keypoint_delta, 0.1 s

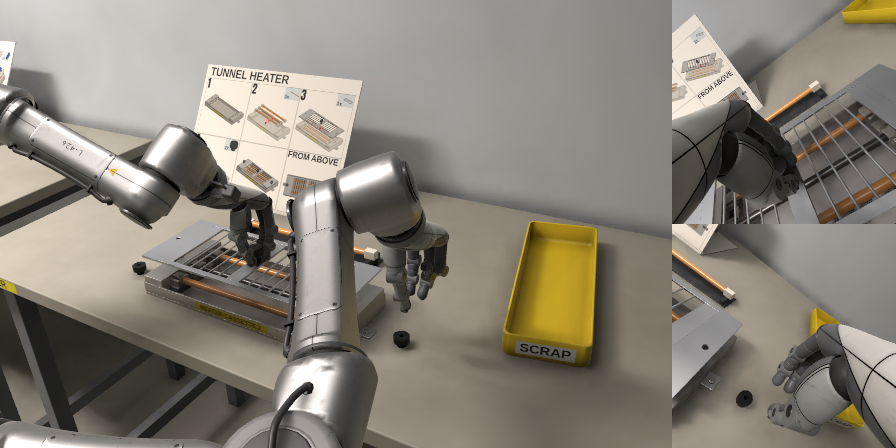R 73 506 759, -1 100 0, 53 0 85, 21, tips 16 32 134, 26 69 135, 7 69 135, -11 44 71. L -162 521 922, 3 100 -2, -54 0 -84, 11, tips 16 -37 134, 25 -63 135, 6 -65 134, -11 -45 61. Base. Camera 605, -3 46 89, 100 6 0

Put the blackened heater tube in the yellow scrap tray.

R481501513t500500501i500500500m500500501r500500499 L491484507507500509495499490t500487495i499508497m500505498r500499500 B500500500
